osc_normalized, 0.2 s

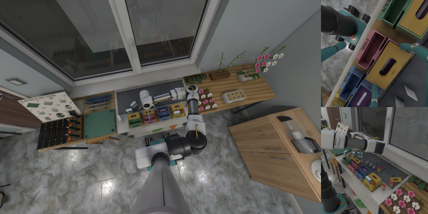R 381 28 871, -24 3 -97, 97 1 -24, 136, tips 0 -79 200, 62 36 200, -62 36 200. Base. Camera 38 -18 1930, 35 -8 -93, -22 -97 0

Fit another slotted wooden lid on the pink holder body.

[-0.014, 0.002, -0.021, -0.011, 0.013, 0.014, -0.38, 0.000, 0.000, 0.000, 0.000, 0.000, 0.000, 0.000, 0.000, 0.000, 0.000, 0.000, 0.000]
